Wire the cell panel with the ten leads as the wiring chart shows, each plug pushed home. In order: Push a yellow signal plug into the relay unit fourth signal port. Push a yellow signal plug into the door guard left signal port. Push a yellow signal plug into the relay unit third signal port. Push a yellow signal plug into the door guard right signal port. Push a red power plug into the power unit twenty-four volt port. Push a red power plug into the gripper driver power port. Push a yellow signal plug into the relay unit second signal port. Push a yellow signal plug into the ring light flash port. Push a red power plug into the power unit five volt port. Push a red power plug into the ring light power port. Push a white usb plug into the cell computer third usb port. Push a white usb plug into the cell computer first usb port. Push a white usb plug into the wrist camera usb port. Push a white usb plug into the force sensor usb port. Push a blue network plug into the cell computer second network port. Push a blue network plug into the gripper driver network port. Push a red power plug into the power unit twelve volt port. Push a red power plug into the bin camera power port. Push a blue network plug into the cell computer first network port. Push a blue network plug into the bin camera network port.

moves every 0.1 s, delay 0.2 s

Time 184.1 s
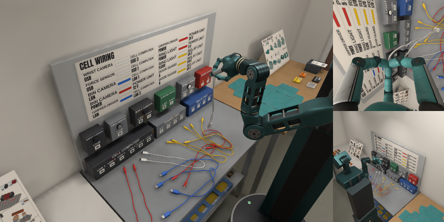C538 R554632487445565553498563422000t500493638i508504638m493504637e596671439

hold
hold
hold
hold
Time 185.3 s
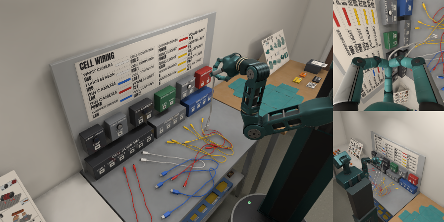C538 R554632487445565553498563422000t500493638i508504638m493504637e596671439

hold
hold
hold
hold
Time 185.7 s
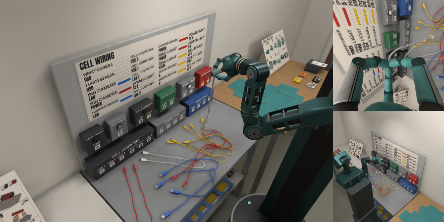C538 R554632487445565553498563422000t500493638i508504638m493504637e596671439

hold
hold
hold
hold
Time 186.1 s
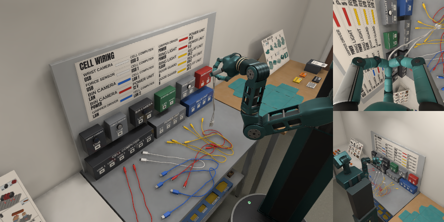C538 R554632487445565553498563422000t500493638i508504638m493504637e596671439

hold
hold
hold
hold
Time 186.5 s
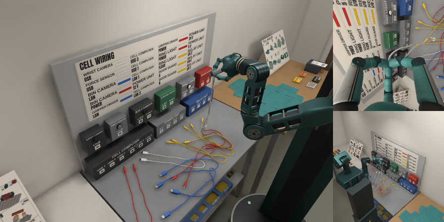C538 R554632487445565553498563422000t500493638i508504638m493504637e596671439

hold
hold
hold
hold
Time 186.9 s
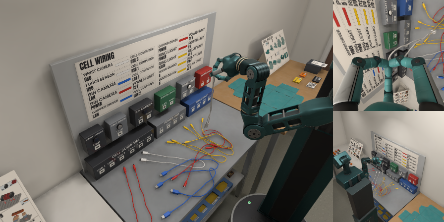C538 R554632487445565553498563422000t500493638i508504638m493504637e596671439

hold
hold
hold
hold
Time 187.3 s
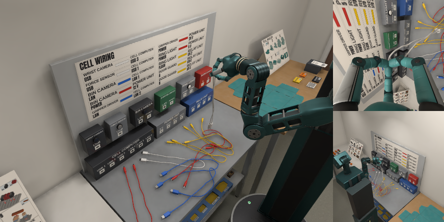C538 R554632487445565553498563422000t500493638i508504638m493504637e596671439

hold
hold
hold
hold
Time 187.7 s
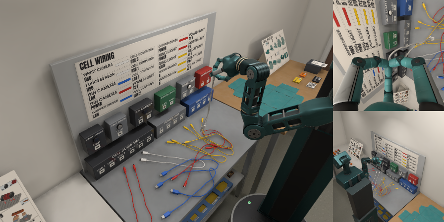C538 R554632487445565553498563422000t500493638i508504638m493504637e596671439

hold
hold
hold
hold
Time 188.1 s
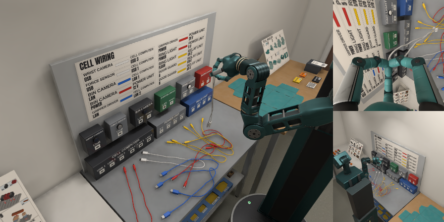C538 R554632487445565553498563422000t500493638i508504638m493504637e596671439

hold
hold
hold
hold
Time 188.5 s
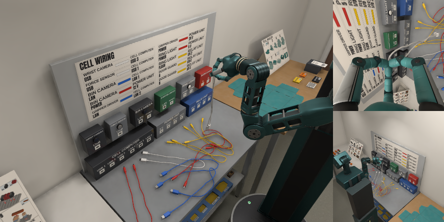C538 R554632487445565553498563422000t500493638i508504638m493504637e596671439

hold
hold
hold
hold
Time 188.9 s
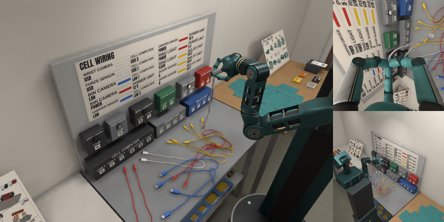C538 R554632487445565553498563422000t500493638i508504638m493504637e596671439

hold
hold
hold
hold
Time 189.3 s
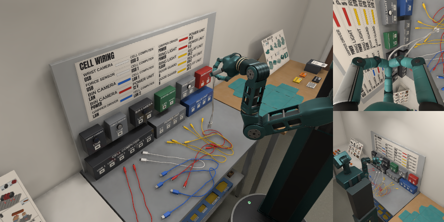C538 R554632487445565553498563422000t500493638i508504638m493504637e596671439

hold
hold
hold
hold
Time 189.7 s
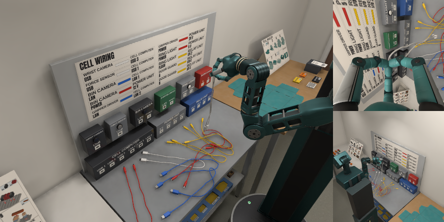C538 R554632487445565553498563422000t500493638i508504638m493504637e596671439

hold
hold
hold
hold
